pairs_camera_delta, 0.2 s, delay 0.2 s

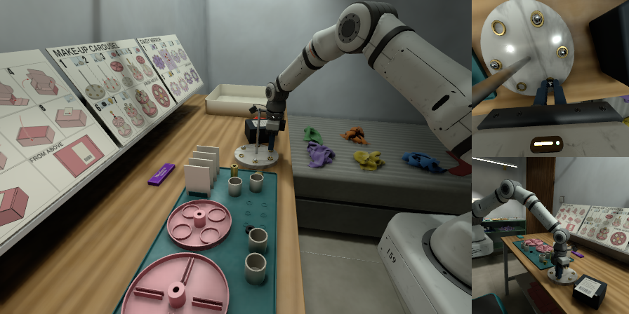R 145 -45 971, -3 87 50, 24 -48 85, 12. Camera 483, 2 -87 -50

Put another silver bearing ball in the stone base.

position x=+0 y=+5 z=+3 grip=+11
